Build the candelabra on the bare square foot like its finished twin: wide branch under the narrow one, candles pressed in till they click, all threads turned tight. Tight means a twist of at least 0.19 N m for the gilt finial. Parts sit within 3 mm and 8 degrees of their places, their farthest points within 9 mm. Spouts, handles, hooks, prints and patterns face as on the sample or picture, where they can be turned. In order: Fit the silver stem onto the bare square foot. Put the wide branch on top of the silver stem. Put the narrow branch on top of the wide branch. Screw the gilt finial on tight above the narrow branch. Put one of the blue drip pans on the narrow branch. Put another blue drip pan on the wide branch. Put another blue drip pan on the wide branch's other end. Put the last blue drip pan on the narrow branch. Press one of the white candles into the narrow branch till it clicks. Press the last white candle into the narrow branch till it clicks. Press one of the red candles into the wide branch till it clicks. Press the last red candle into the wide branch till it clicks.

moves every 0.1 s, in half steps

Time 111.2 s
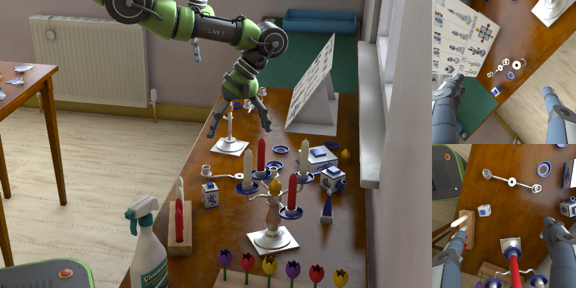C528 R513659572500600500595500531126t500425646i512574647m488574647e450573559 L497647699545588515417548472126t500575645i512426647m488426647e404584668

R496496499 L497498500
B501502499
B505506498
B510512496
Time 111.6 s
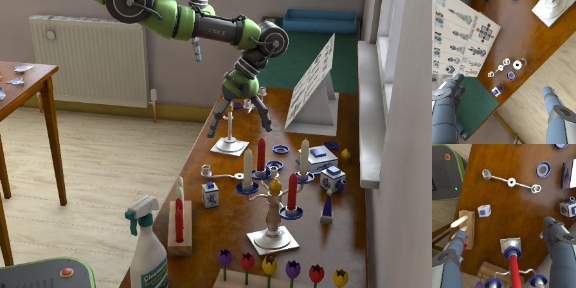C528 R514659573500600500595500531126t500425646i512574647m488574647e451573560 L498646700545588515417548473126t500575645i512426647m488426647e405584669

B516519493
B520526491
B525531489
R496498505 B529536487
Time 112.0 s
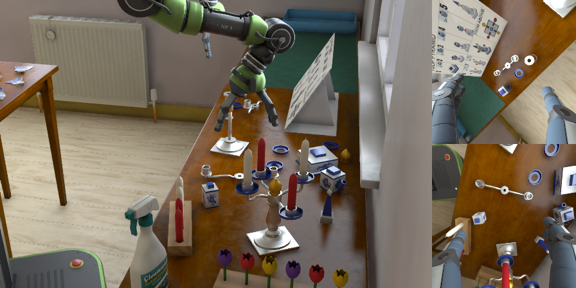C528 R519659582500600500596500528126t500425646i512574647m488574647e455572570 L507647710546588513416548475126t500575645i512426647m488426647e412583680

B533540486
B536544484
B538547483
B541550482
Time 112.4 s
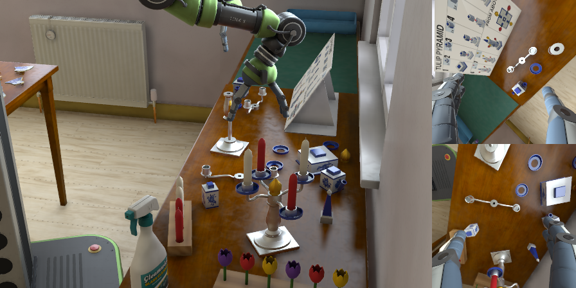C528 R527659597500600500597500523126t500425646i512574647m488574647e463573588 L522647725546588511415548479126t500575645i512426647m488426647e425584699

B543552481
B544553480
B544554480
B544555481
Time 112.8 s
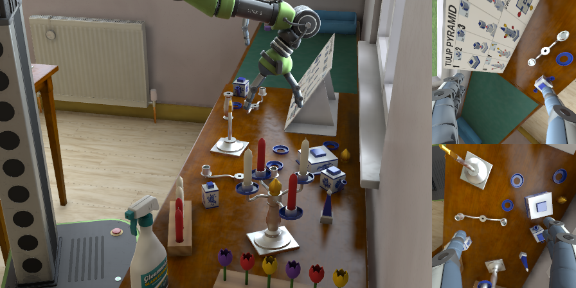C528 R539659615500600500598500517126t500425646i512574647m488574647e474573608 L542647742547588508413548485126t500575645i512426647m488426647e443584722

B544554481
B543552481
B541549482
B538547483
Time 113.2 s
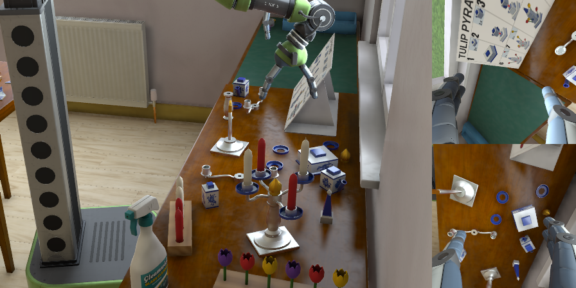C528 R551659631500600500599500512126t500425646i512574647m488574647e485573628 L561647758547588505413548489126t500575645i512426647m488426647e461584744

B535543484
L495496496 B532539486
B528535488
B524530489
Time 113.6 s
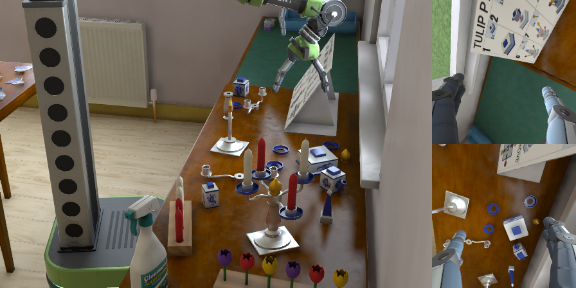C528 R560659642500600500600500508126t500425646i512574647m488574647e495573643 L576647769548588503412548493126t500575645i512426647m488426647e476584760

B519524491
B515518494
B510512496
B505506498
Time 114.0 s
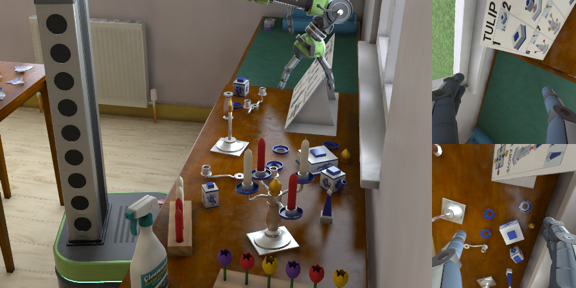C528 R565659647500600500600500506126t500425646i512574647m488574647e500573650 L582647773548588503412548495126t500575645i512426647m488426647e483584767

hold
hold
hold
hold
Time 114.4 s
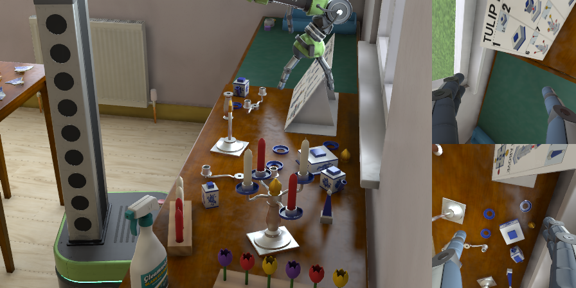C528 R564659646500600500600500506126t500425646i512574647m488574647e500573650 L582646773548588503412548495126t500575645i512426647m488426647e484584767

hold
hold
hold
hold
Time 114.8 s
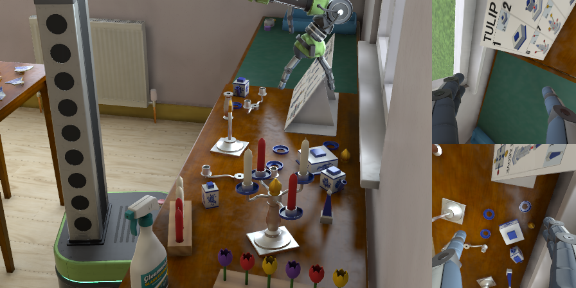C528 R565659647500600500600500506126t500425646i512574647m488574647e501573651 L582647773548588503412548495126t500575645i512426647m488426647e484584767

hold
R487506484500496500500t500506500i500494500m500494500 L482504485499498502500t500494500i500506500m500506500
R478518466500490500500t500512500i500488500m500488500 L466512469499494504500t500488500i500512500m500512500
R468532445500480500500t500511500i500489500m500489500 L447522448499490507500t500488500i500512500m500512500
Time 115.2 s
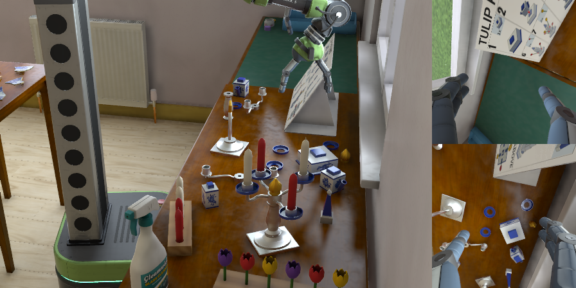C528 R563661643500600500600500510114t500434646i512565647m488565647e500574650 L579648770546589503412546492115t500567646i512435647m488435647e482586766

R461540431500472500500t500511499i500490499m500490499 L434526435501486508500t500489500i500511500m500511500
R456544424500464500500t500511499i500489499m500489499 L421532423499482510500t500489500i500511500m500511500
R452546426500460500500t500511500i500489500m500489500 L414534418497478510500t500489500i500511500m500511500
R451544431498458499500t500512500i500488500m500488500 L411536416494476511500t500489500i500511500m500511500
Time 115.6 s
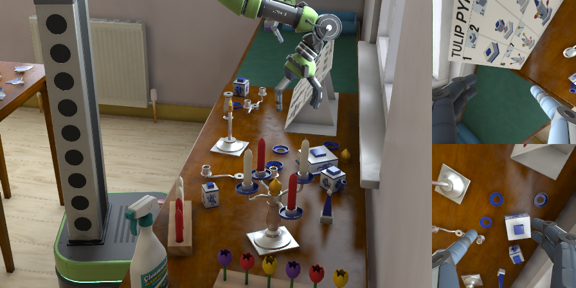C528 R556670630499600501595500531088t500447645i512552647m488552647e493581645 L565654756540591508411541482088t500553646i512448647m488448647e473593761

R452542439498458499500t500513500i500487500m500487500 L413538414492474509500t500489500i500511500m500511500
R452540445498458499500t500512500i500488500m500488500 L413538414491472511500t500489500i500511500m500511500
R453538448498458499500t500512500i500488500m500488500 L413538414491470514500t500489500i500512500m500512500
R450538451498458499500t500512500i500488500m500488500 L414536416490470518500t500489500i500512500m500512500
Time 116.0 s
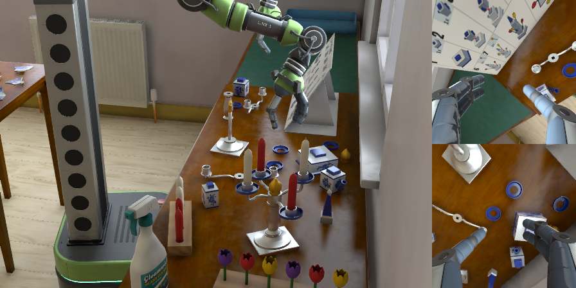C528 R547678619500600500583500555059t500462646i512538647m488538647e484589643 L549661741532594510413533464062t500540646i512461647m488461647e462599757

R449538452500458500500t500508500i500493500m500493500 L413536417489472522500t500488500i500512500m500512500
R446538455500458500500t500509498i500493499m500493499 L413536417491476526500t500495499i500504499m500504499
R445538457498458499500t500503500i500497500m500497500 L414536416490480528500t500484495i500513497m500513497
R441540459498456499500t500508498i500494499m500494499 L414538416491482524500t500495499i500503499m500503499
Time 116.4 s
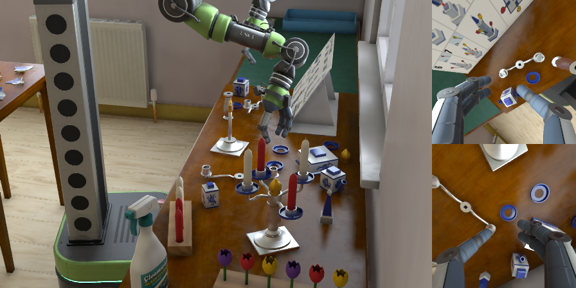C528 R538685611500600501566500575043t500470645i512530646m488530646e473596643 L533668725515599508415517450037t500527644i512473645m488473645e457601753

R438542459498456499500t500519495i500484497m500484497 L413538417489482519500t500485496i500512498m500512498
R431544458498458499500t500504500i500497500m500497500 L413538417490484515500t500505502i500497501m500497501
R425546459498460499500t500494502i500502501m500502501 L413536420488488514500
R423546462498464499500 L418534424490494512500
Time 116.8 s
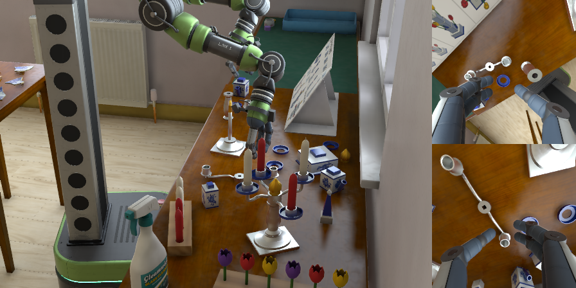C528 R526693603500600501544499590033t500475645i512525646m488525646e459602643 L518675710505600504419506441038t500528645i512473646m488473646e451603751

R424544466498468499500 L427530431492496509500
R436536473500478500500 L441524446495500506500
R453526482500486500500 L457518461496500505500
R474514491 L475510480
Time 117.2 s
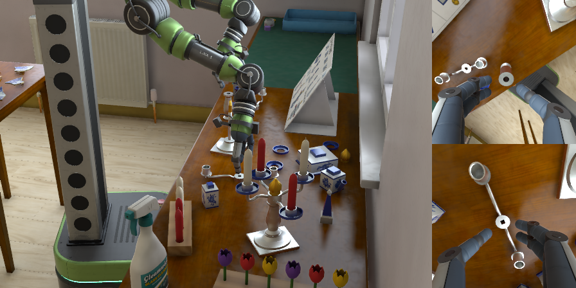C528 R515700598500600501531499595039t500471645i512527646m488527646e449605644 L507679700500600501419501441041t500530645i512471646m488471646e447604750

hold
L497500500
R497498500
hold
hold
